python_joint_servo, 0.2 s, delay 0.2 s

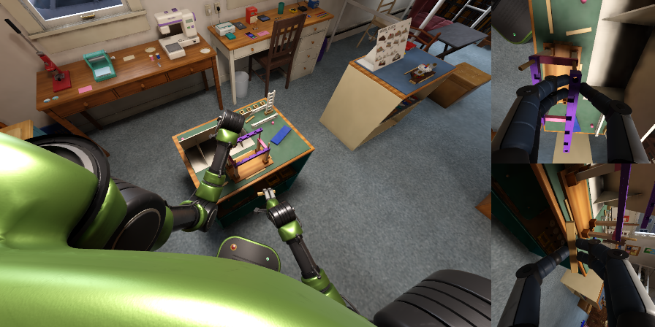R joints -41 -21 118 -4 -82 14, 392 5 139, 73 37 -57, 51 26 82, 8, tips 0 -13 145, 12 11 146, -12 11 146. L joints -3 10 111 -29 -92 -137, 549 244 244, 2 -2 -100, 67 74 0, 11, tips 0 16 146, 12 -13 146, -12 -13 146. Torso joints 726. Base. Camera 96 20 934, 47 15 -87, 30 -96 0
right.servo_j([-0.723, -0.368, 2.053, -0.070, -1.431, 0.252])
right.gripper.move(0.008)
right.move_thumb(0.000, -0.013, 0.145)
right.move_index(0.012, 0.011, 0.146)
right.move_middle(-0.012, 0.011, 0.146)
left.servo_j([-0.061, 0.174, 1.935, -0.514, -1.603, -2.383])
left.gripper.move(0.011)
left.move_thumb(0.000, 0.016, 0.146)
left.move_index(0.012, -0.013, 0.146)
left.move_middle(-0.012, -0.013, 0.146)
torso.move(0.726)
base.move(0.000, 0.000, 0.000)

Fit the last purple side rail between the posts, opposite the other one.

right.gripper.move(0.000)
right.move_thumb(0.000, -0.005, 0.142)
right.move_index(0.012, 0.004, 0.143)
right.move_middle(-0.012, 0.004, 0.144)
left.servo_j([-0.073, 0.160, 1.917, -0.540, -1.573, -2.359])
left.gripper.move(0.000)
left.move_thumb(0.000, 0.006, 0.142)
left.move_index(0.012, -0.005, 0.144)
left.move_middle(-0.012, -0.006, 0.143)
